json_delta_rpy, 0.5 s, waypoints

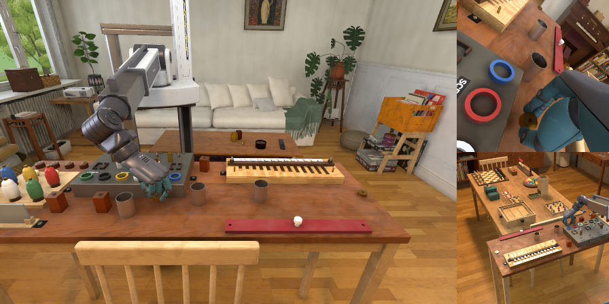R 737 -55 39, 0 -1 -100, 50 87 -1, 20, tips 15 29 122, 24 62 123, 7 65 122, -8 29 69, -17 31 60. Base. Camera 1284 -46 426, -84 31 -44, 34 94 2

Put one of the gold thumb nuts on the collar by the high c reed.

{"arm": {"position": {"x": -36.7, "y": 88.6, "z": 63.0}, "rotation": {"roll": 0.5, "pitch": 0.1, "yaw": 23.2}, "grip": 0.06, "thumb": {"thumb_x": 1.8, "thumb_y": 13.1, "thumb_z": -4.3}, "index": {"index_x": -1.1, "index_y": -7.0, "index_z": -2.0}, "middle": {"middle_x": -0.1, "middle_y": -3.0, "middle_z": -0.9}, "ring": {"ring_x": 0.0, "ring_y": -0.2, "ring_z": -4.9}, "little": {"little_x": 0.2, "little_y": 0.1, "little_z": -2.6}}, "base": {"forward": -0.2, "left": -0.1, "turn_left": 0.0}}
